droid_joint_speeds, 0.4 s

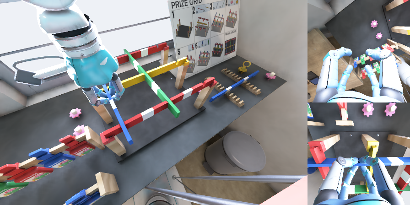R joints 86 15 -96 96 -101 68 -46, 347 20 903, 5 0 -100, 84 -55 4, 9, tips 0 -11 122, 11 0 122, 0 11 122, -11 0 122. L joints 62 70 -61 121 -94 88 0, 386 284 1016, 0 0 -100, 45 -89 -1, 49, tips 0 31 123, 31 0 123, 0 -31 123, -31 0 123. Torso joints 533. Base. Head -20 54. Camera 145 -25 1117, 55 -20 -81, -34 -94 0

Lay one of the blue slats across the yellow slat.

[0.00, 0.01, 0.00, 0.01, 0.00, 0.00, 0.01, 0.87, 0.000, -0.034, 0.013, 0.050, -0.004, 0.024, -0.001, 0.051, 0.027, -0.051, -0.004, 0.026, 0.00, 0.00, 0.00, 0.00, 0.00, 0.00, 0.00, 0.62, 0.000, 0.000, 0.000, 0.000, 0.000, 0.000, 0.000, 0.000, 0.000, 0.000, 0.000, 0.000, 0.000, 0.000, 0.000, 0.000, 0.00, 0.00]
